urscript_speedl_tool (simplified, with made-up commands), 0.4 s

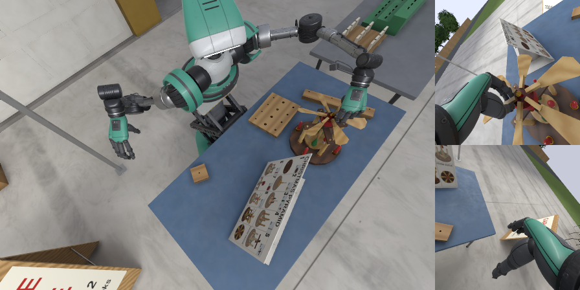R -432 670 381, 0 100 0, -5 0 -100, 96, tips 15 -12 123, 21 106 124, 4 106 125, -13 107 122, -28 104 102. L 411 734 479, 2 100 -4, 37 3 93, 9, tips 15 -33 125, 24 -56 125, 7 -57 126, -10 -43 56, -22 -42 51. Base. Camera 1744, -12 88 46, 99 13 0

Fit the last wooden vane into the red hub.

right: speedl(in_tool([0.000, 0.000, 0.000, 0.00, 0.00, 0.00]), a=5)
right: rq_move(0)
right: set_thumb([0.000, 0.000, 0.000])
right: set_index([0.000, 0.000, 0.000])
right: set_middle([0.000, 0.000, 0.000])
right: set_ring([0.000, 0.000, 0.000])
right: set_little([0.000, 0.000, 0.000])
left: speedl(in_tool([-0.001, 0.000, -0.008, 0.00, 0.00, 0.00]), a=5)
left: rq_move(204)
left: set_thumb([-0.001, 0.010, 0.000])
left: set_index([0.000, -0.019, 0.000])
left: set_middle([0.000, -0.013, 0.000])
left: set_ring([0.000, 0.005, 0.010])
left: set_little([0.000, 0.005, 0.010])
set_base([0.000, 0.000, 0.000])
